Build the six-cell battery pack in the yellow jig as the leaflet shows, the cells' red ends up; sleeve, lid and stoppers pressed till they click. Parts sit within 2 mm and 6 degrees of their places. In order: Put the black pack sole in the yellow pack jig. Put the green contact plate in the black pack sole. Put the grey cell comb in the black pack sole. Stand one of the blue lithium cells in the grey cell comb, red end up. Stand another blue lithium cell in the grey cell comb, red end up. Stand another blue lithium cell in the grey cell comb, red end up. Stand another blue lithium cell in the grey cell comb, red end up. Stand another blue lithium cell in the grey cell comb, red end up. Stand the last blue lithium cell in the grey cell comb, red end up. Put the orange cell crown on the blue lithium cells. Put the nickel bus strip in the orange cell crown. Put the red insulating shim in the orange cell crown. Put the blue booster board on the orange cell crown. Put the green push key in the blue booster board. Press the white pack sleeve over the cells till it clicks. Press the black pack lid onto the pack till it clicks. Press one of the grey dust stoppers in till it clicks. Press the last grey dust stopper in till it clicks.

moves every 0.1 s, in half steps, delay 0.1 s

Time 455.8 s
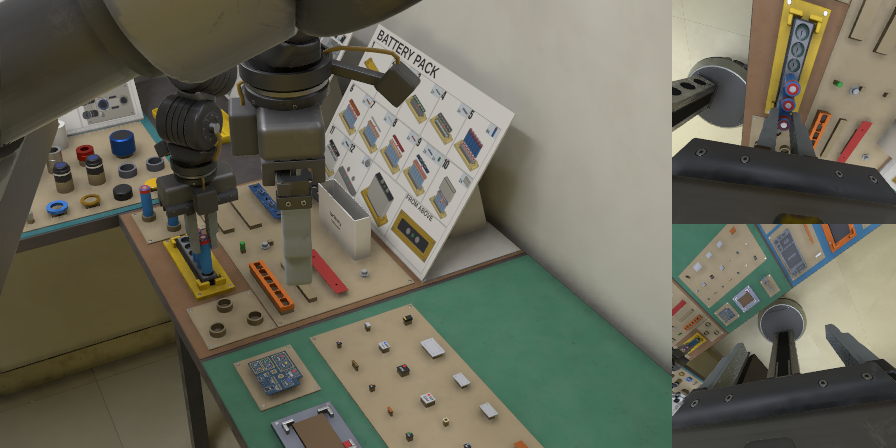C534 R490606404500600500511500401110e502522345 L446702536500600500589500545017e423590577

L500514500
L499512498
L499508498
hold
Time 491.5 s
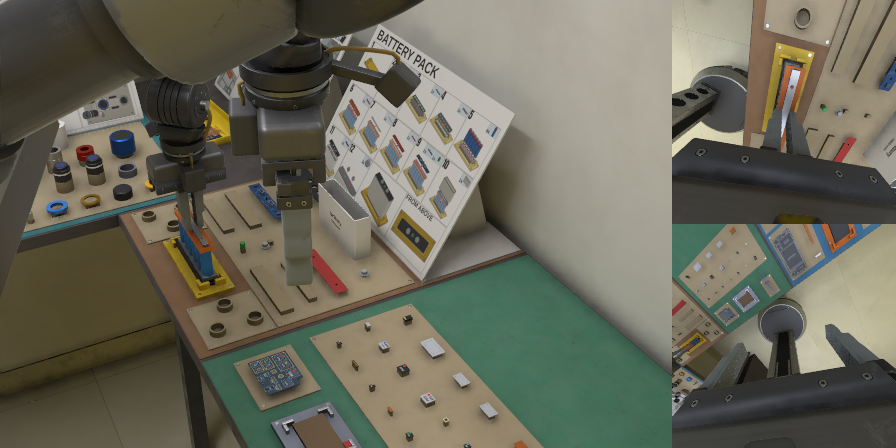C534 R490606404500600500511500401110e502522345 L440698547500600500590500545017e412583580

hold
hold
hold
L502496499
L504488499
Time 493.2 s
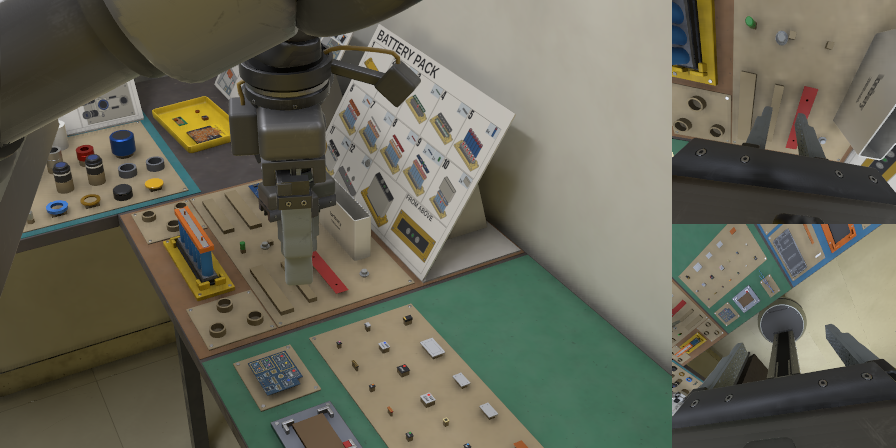C534 R491606404500600500511500401110e502522345 L486709541499600500589501545034e449597566

L543524494
L520530498
L504530499
L500522500
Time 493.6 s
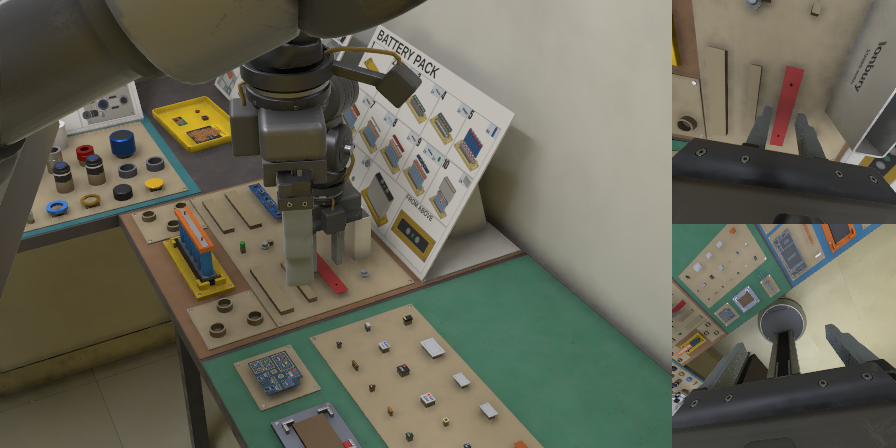C534 R490606404500600500511500401110e502522345 L492715540499600500589501545034e454601561

L500510500
L500504500
hold
hold
hold
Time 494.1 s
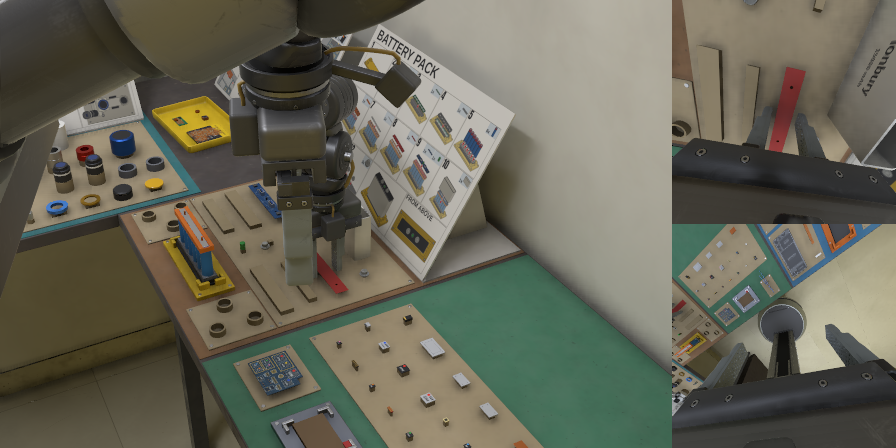C534 R490606404500600500511500401110e502522345 L492716540500600500589500545034e454602561

hold
L500500500500498500485
hold
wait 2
L500500500500500500495
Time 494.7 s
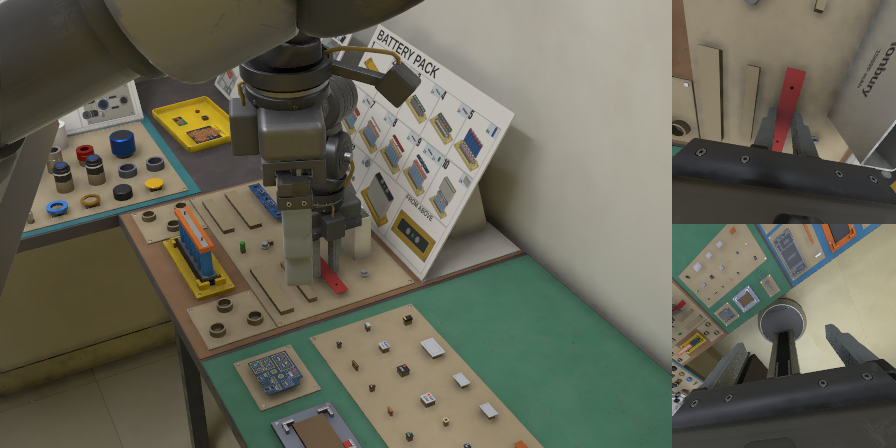C534 R490606404500600500511500401110e502522345 L492716540500600500589500545021e454602561

hold
L499496498
L497488500
L490480503
L473472507
L451468510
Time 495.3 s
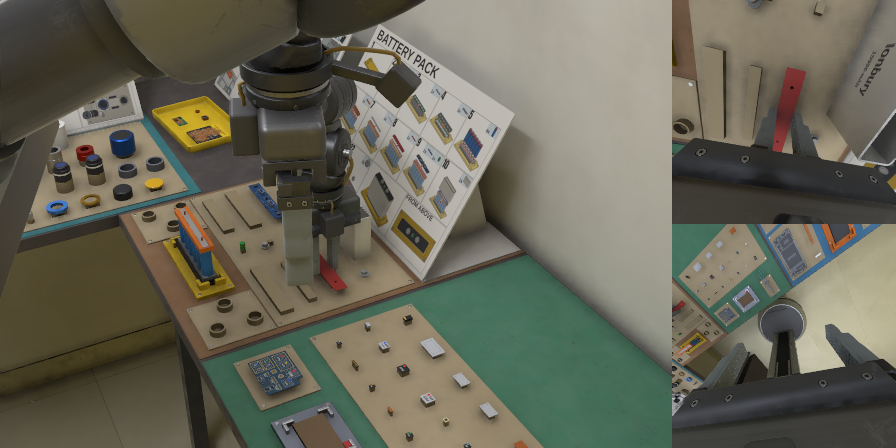C534 R491606404500600500511500401110e502522345 L491714541500600500589500545021e452600563

L432464514
L417462517
L406458520e426460545
L402458521e421454544
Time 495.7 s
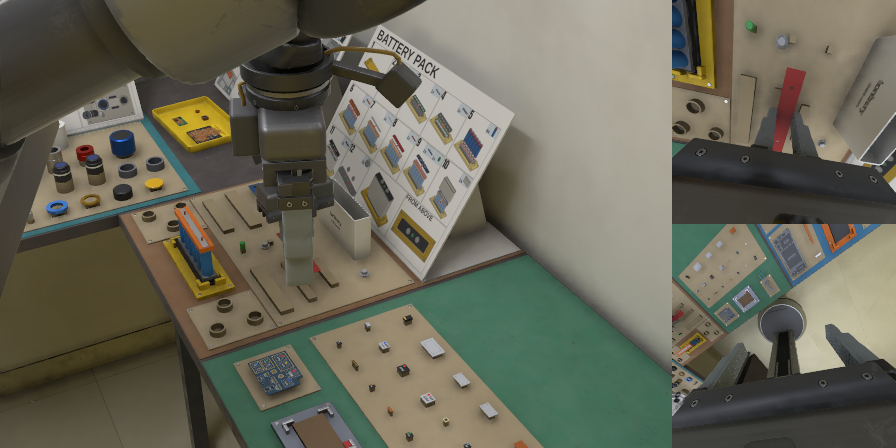C534 R490606404500600500511500401110e502522345 L477706544500600500589500545021e439593572

L402458521
L411462519
L421464517
L438472512
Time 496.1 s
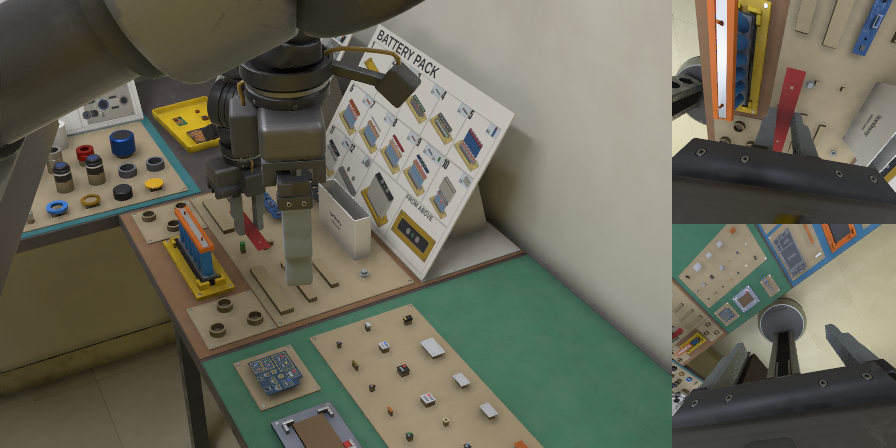C534 R490606404500600500511500401110e502522345 L458698548500600500589500545021e423585579

L453480509
L467486506
L481492504
L491496501
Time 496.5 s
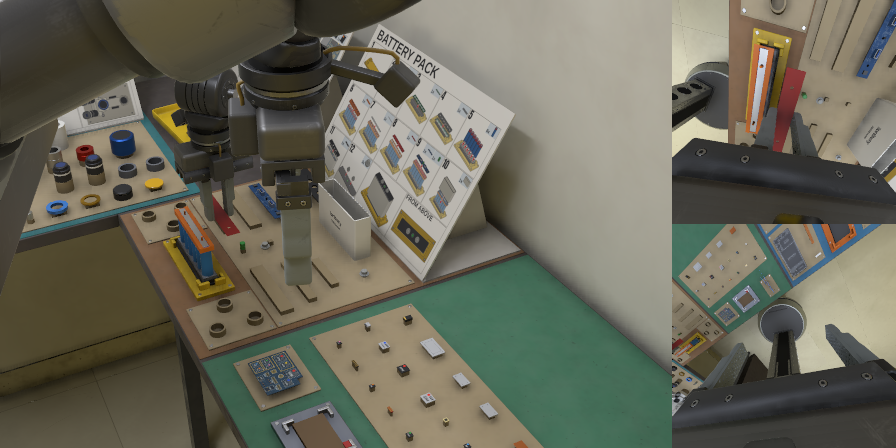C534 R490606404500600500511500401110e502522345 L449694549500600500589500545021e416582580

hold
hold
hold
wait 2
L492500499
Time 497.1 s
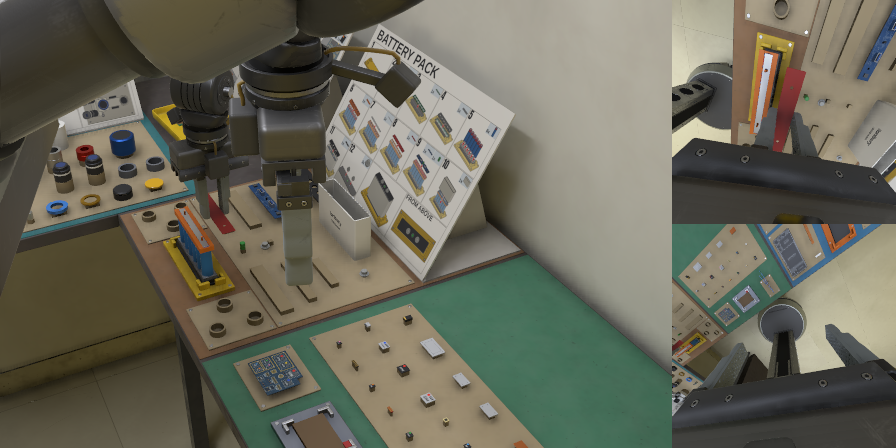C534 R490606404500600500511500401110e502522345 L449694550500600500589500545021e416582580

L482500496
L471502494
L465502493
L465504493
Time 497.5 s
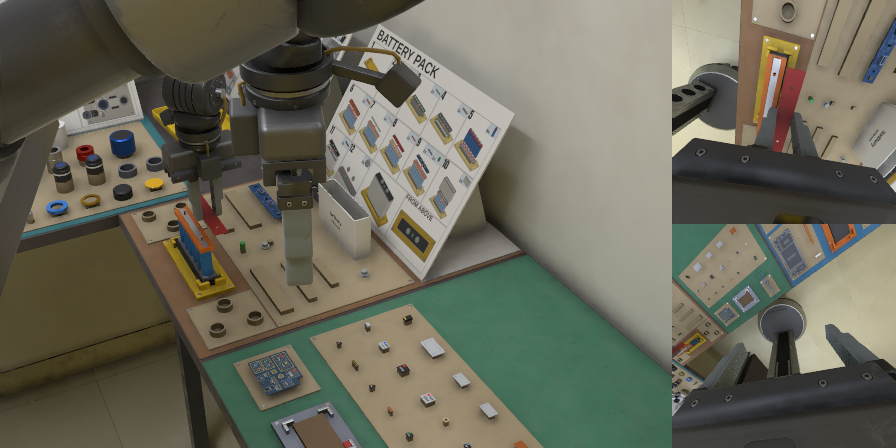C534 R491606404500600500511500401110e502522345 L444694549500600500589500545021e413581581

L474506494
L482508496500502500500
L492508499
L496510498
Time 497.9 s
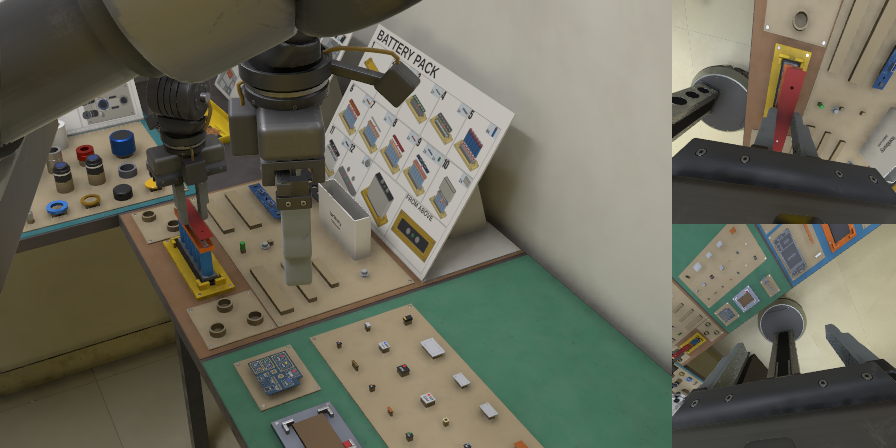C534 R490606404500600500511500401110e502522345 L440696548500600500589500545021e411581581

L497512500
L500512500
L500510500
hold
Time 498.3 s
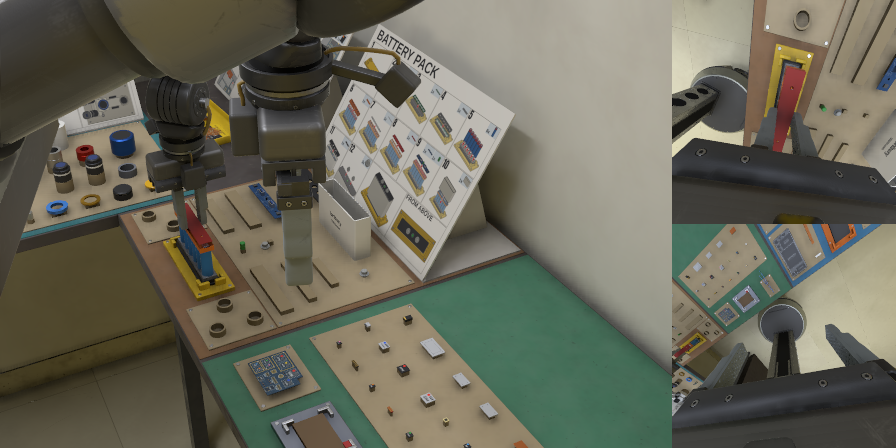C534 R490606404500600500511500401110e502522345 L440698548500600500589500545021e412582580

hold
L500500500
hold
hold
L500500500500500500512
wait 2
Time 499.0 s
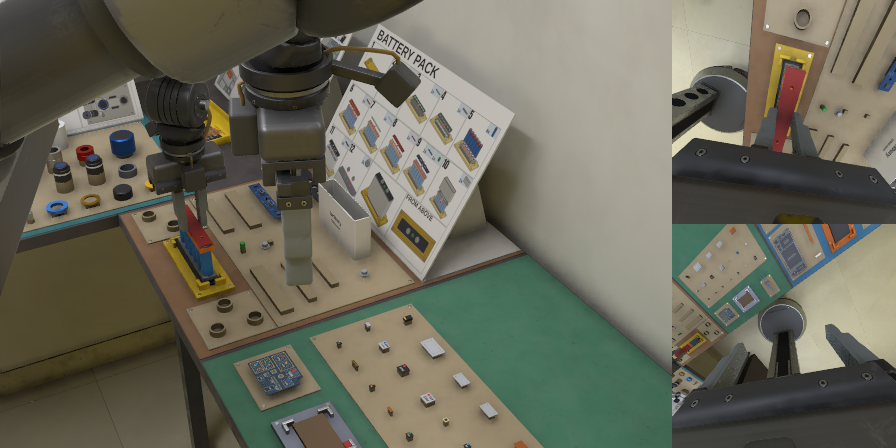C534 R490606404500600500511500401110e502522345 L440698548500600500589500545031e412582580

hold
L500496500
L502488503
L508484514
L518486532
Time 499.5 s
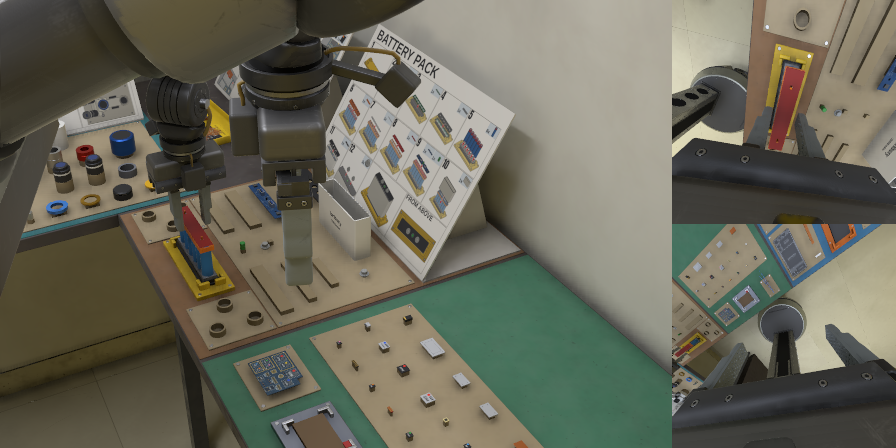C534 R490606404500600500511500401110e502522345 L440697548500600500589500545033e411581581

L528496554
L540506574
L549516586
L553526595
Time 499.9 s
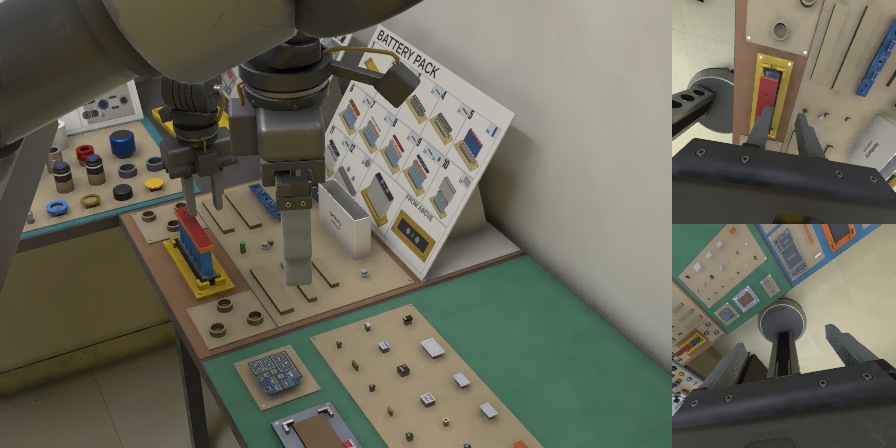C534 R490606404500600500511500401110e502522345 L446697560500600500589500545033e412580581

L553534599e544518493
L555536598
L555534596
L547532587
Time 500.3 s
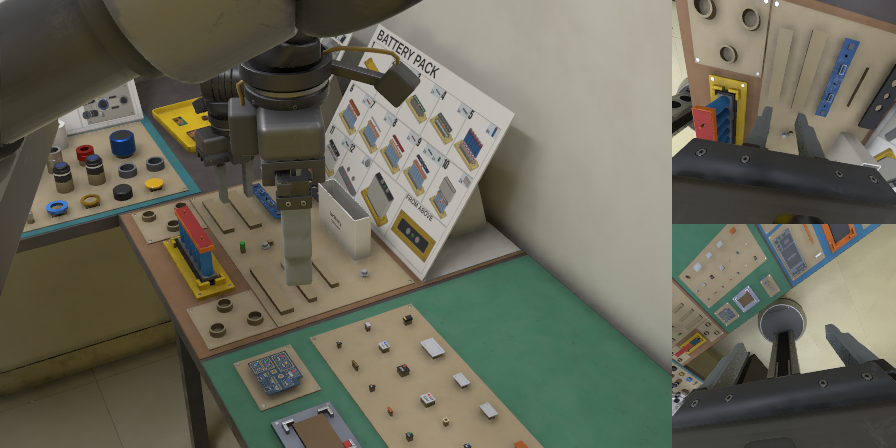C534 R490606404500600500511500401110e502522345 L457703579500600499589501545033e421585579

L538530574
L529528555
L519530533
L508536514
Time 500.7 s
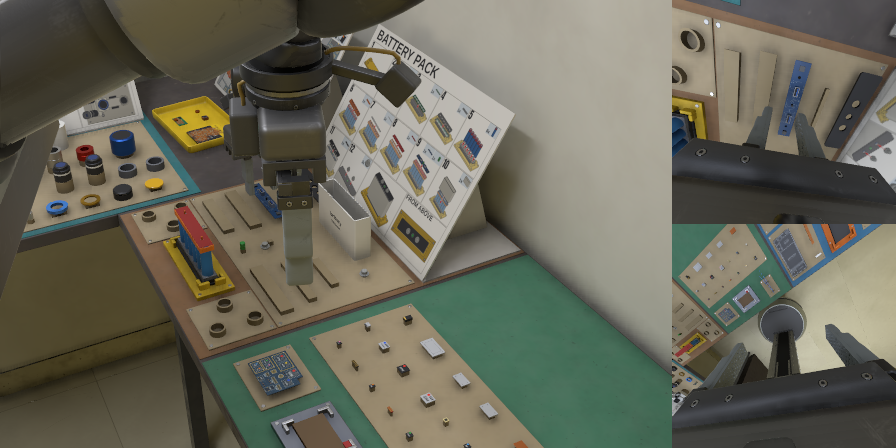C534 R491606404500600500511500401110e502522345 L465710593500600499589501545033e430592575

L501534504
L498526501
L500512500
hold
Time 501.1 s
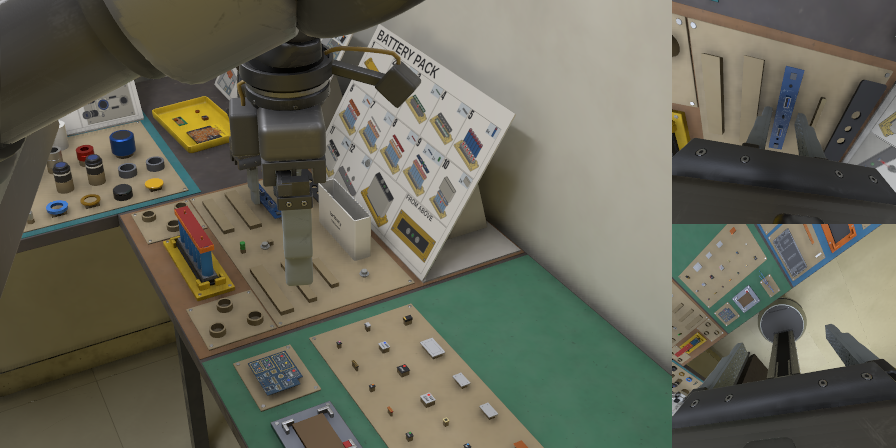C534 R491606404500600500511500401110e502522345 L465716594500600500589501545033e433597573

hold
hold
L500500500
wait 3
L499500498500500500484
hold
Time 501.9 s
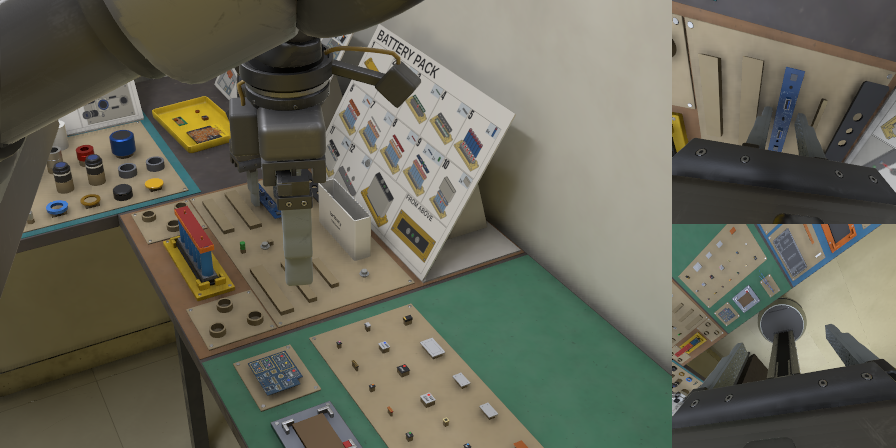C534 R490606404500600500511500401110e502522345 L465716594500600500589500545033e432597573

hold
hold
L500494500
L500488497500500500494
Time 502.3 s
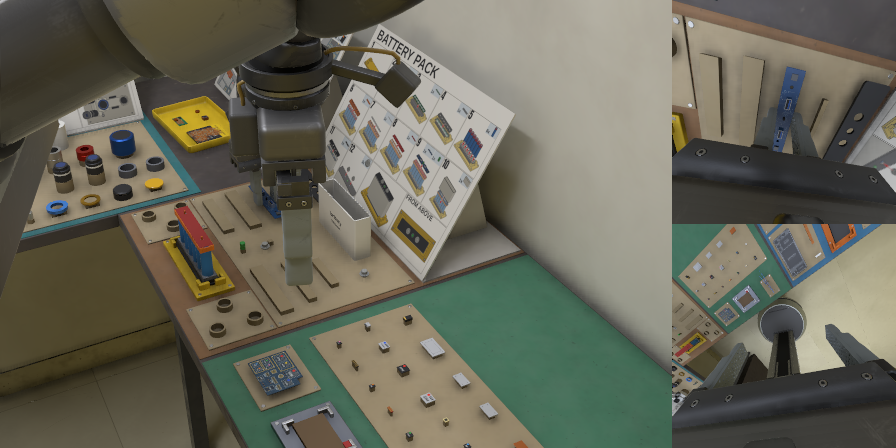C534 R490606404500600500511500401110e502522345 L465716594500600500589500545021e432596573

L496478488
L489472471
L480468451
L475464430
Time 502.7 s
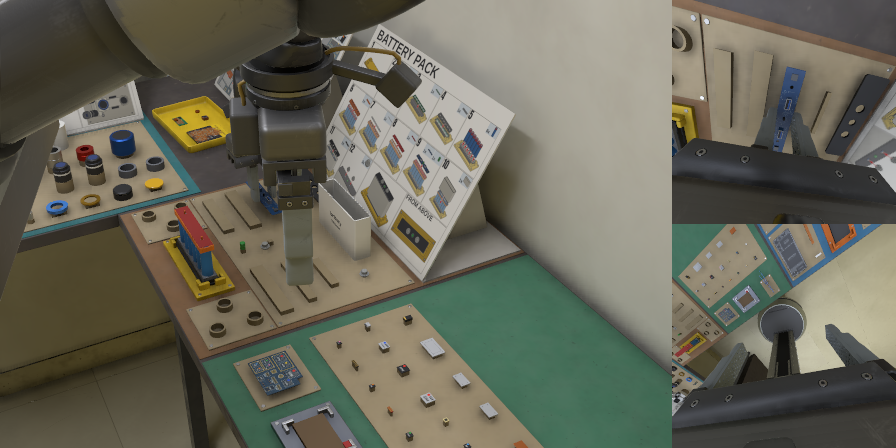C534 R491606404500600500511500401110e502522345 L463711589500600500589500545021e428591576

L469462414
L465460405
L465460405
L463458403500498500500
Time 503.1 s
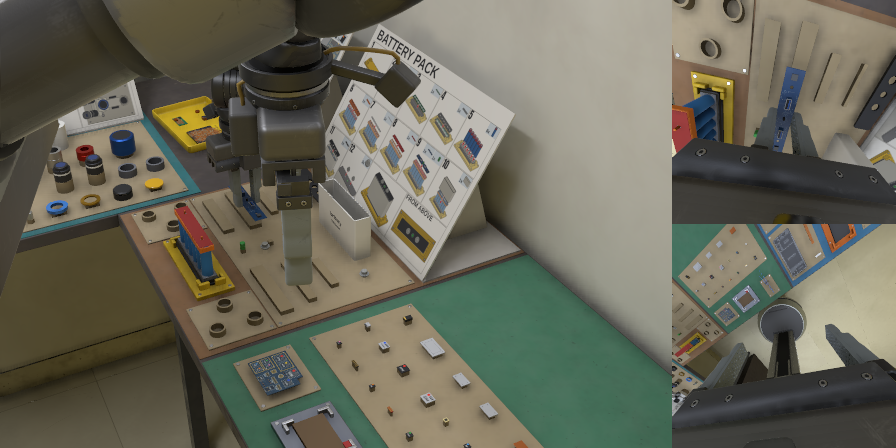C534 R490606404500600500511500401110e502522345 L457703571500600500589500545021e419585579

L465462409
L469466419
L477472436
L483480451
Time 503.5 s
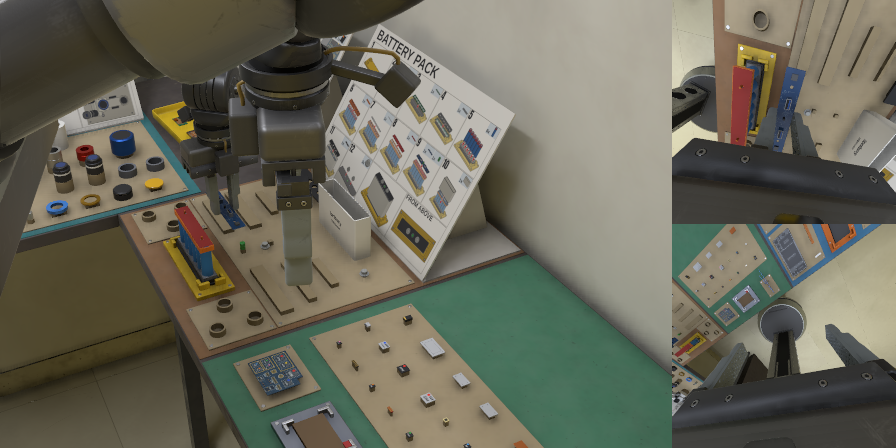C534 R490606404500600500511500401110e502522345 L451696555500600501589499546021e415582580

L488488466
L492492479
hold
L498498497
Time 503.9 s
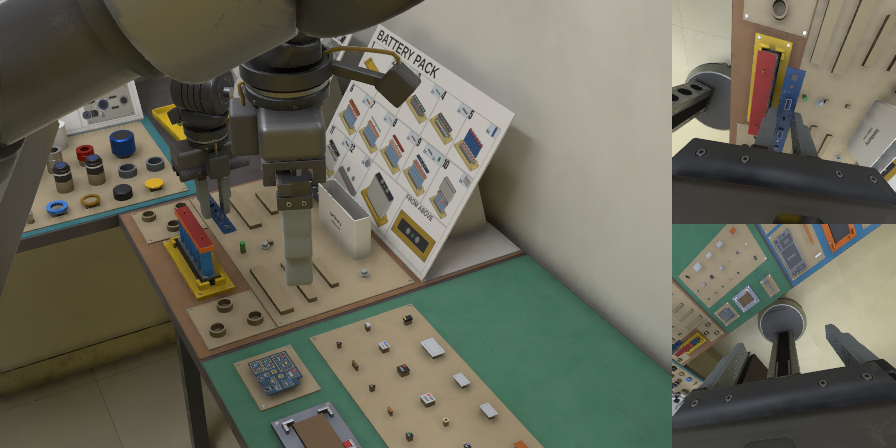C534 R490606404500600500511500401110e502522345 L449694550500600500589500546021e415582580

hold
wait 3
L490500497
L482500496
L471502494
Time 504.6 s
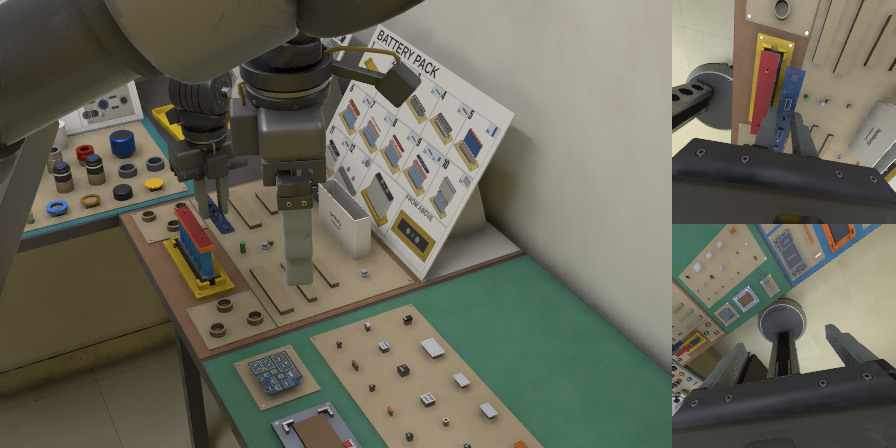C534 R491606404500600500511500401110e502522345 L447694549500600500589500545021e414582580

L465502493500502500500
L468504493
L475504493
L485506496
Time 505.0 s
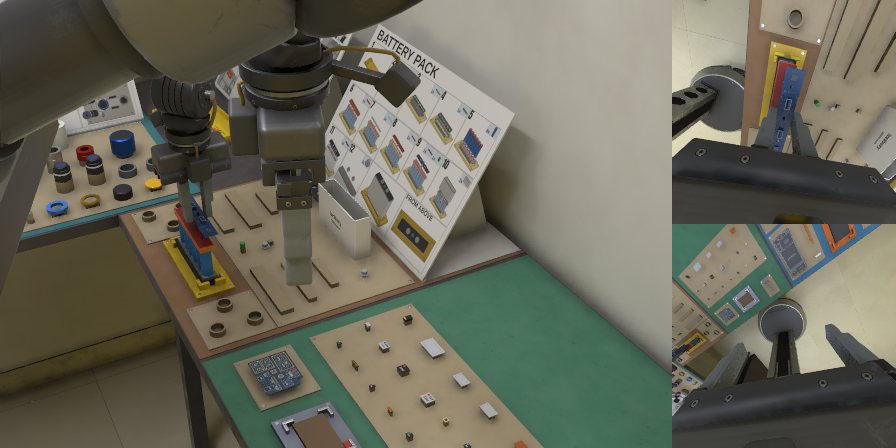C534 R490606404500600500511500401110e502522345 L441695548500600500589500545021e411581581

L490508497
L496512498
L497514500e512502499
L500512500
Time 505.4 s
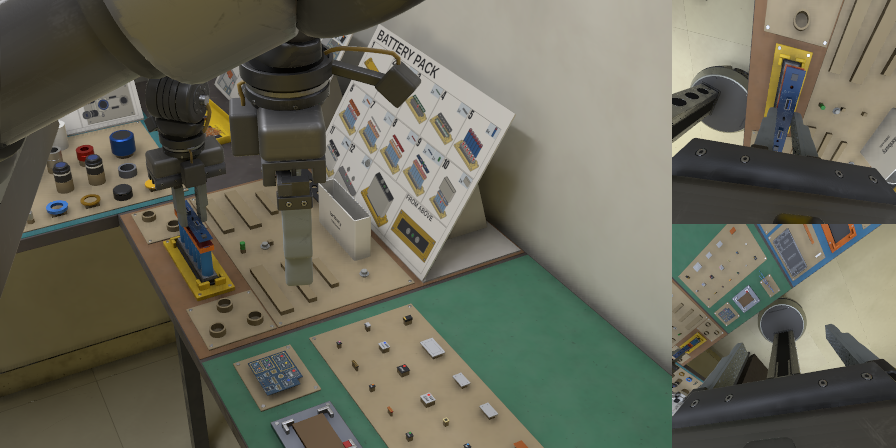C534 R490606404500600500511500401110e502522345 L440697548500600500589500545021e412582581

L502510499
hold
L500502500
hold
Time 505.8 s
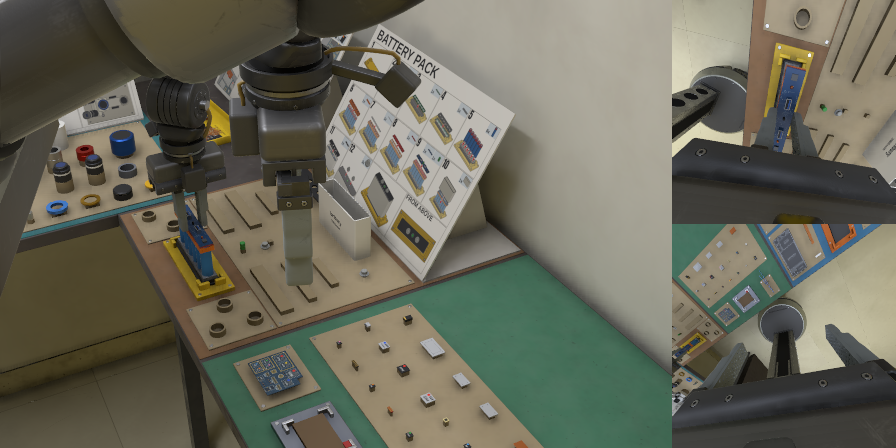C534 R490606404500600500511500401110e502522345 L440698548500600500589500545021e413582580

hold
L500500500500500500510
L500500500500500500508
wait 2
L500496500
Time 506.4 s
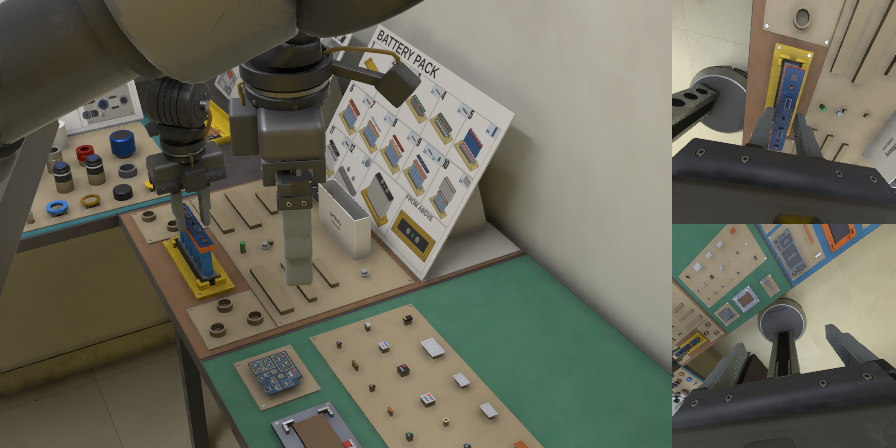C534 R490606404500600500511500401110e502522345 L440698548500600500589500545029e413582580

L500488500
L507478503
L517474507
L533482516
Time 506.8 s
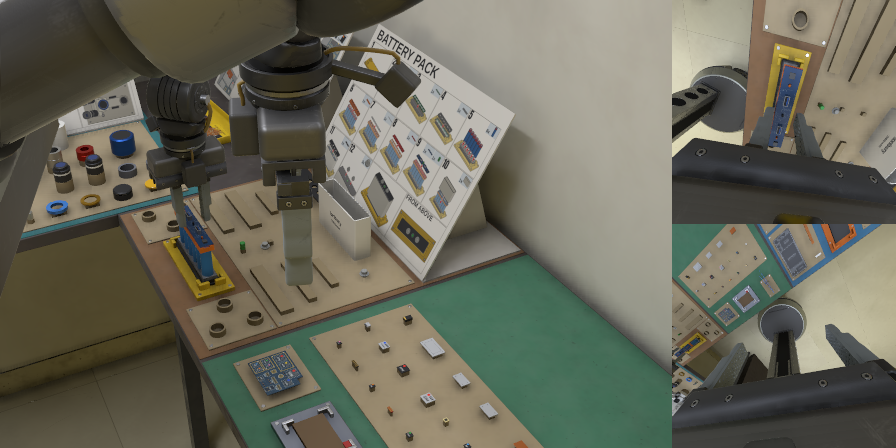C534 R490606404500600500511500401110e502522345 L442695548500600500589500545029e412580581

L549498524
L558524527
L557550528500498500500
L549566524
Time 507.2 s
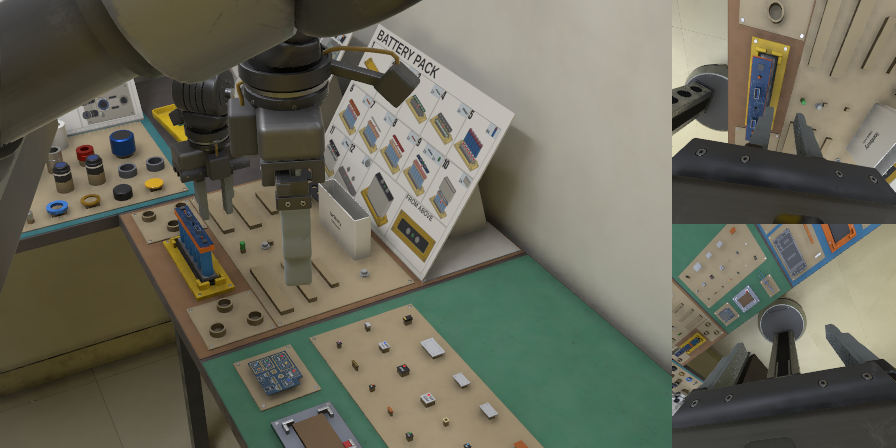C534 R490606404500600500511500401110e502522345 L452699553500600500589500545029e418584580

L538568519
L528560512
L512550506
L504536502
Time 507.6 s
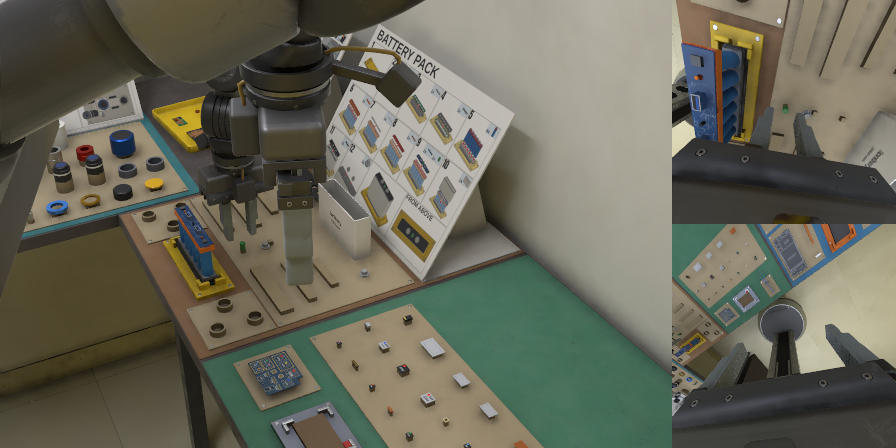C534 R491606404500600500511500401110e502522345 L458711556500600500589500545029e426592576

L500524500
L500512500
hold
hold
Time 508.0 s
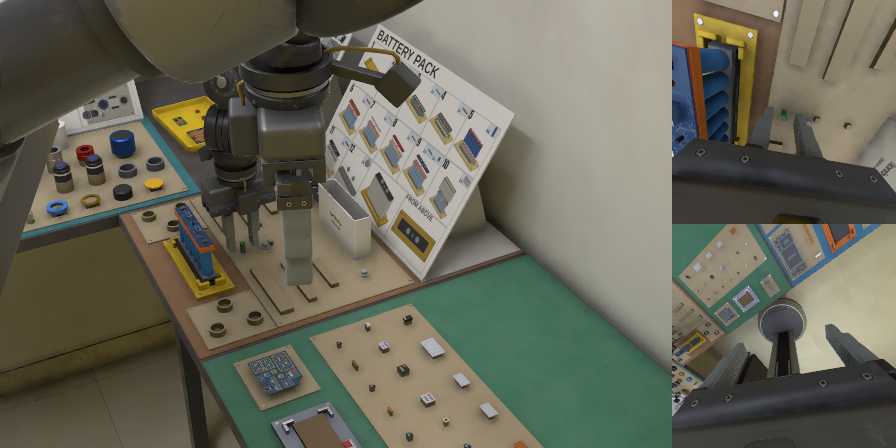C534 R490606404500600500511500401110e502522345 L458714556500600500589500545029e427594575

hold
hold
hold
L500500500500500500478
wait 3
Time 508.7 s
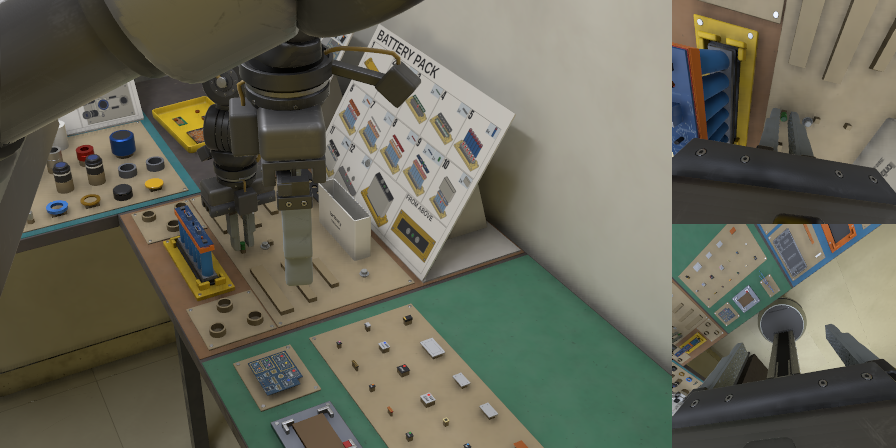C534 R490606404500600500511500401110e502522345 L458714556500600500589500545009e427594576

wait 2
L499496498500500500497
L499488498
L496476498
L488462494
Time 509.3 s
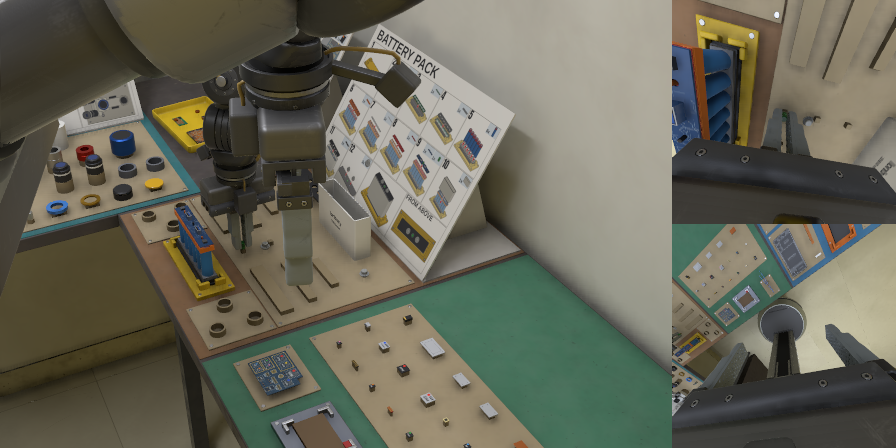C534 R491606404500600500511500401110e502522345 L458713556500600500589500545008e426592576

L479448488
L468432483
L462428481
L458434478
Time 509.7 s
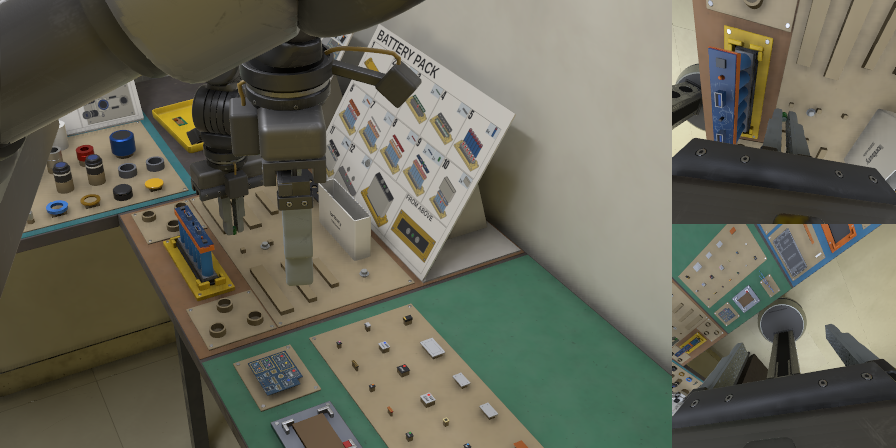C534 R491606404500600500511500401110e502522345 L453702554500600500589500546008e418585579

L463450479
L468468483
L475482486
L484492492
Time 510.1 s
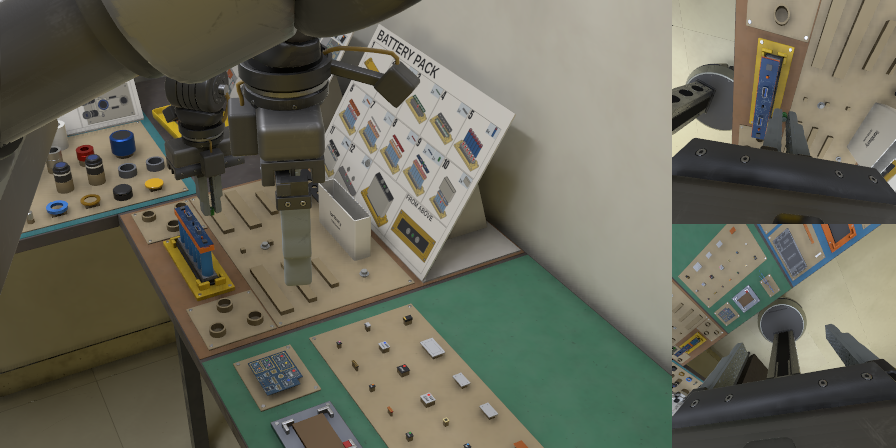C534 R490606404500600500511500401110e502522345 L446693550500600500589500545008e412580581

L492496496
hold
hold
hold
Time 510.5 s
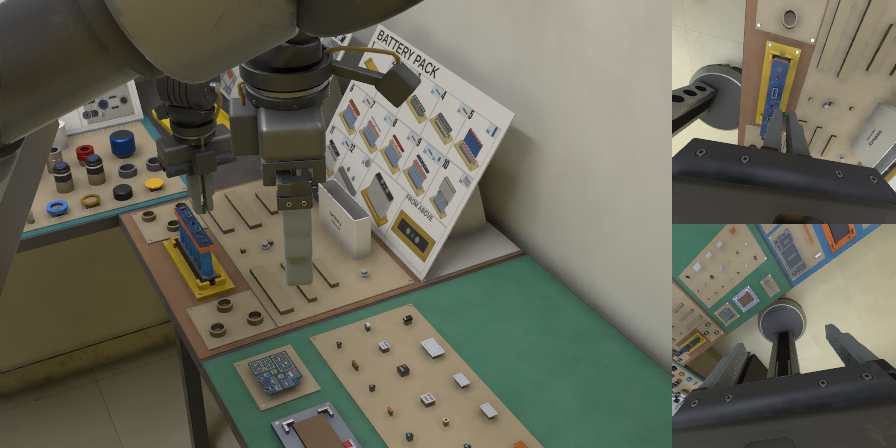C534 R490606404500600500511500401110e502522345 L444692549500600500589500545008e411580581

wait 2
L492502496
L484502492
L479504491
L483504493
L488506494
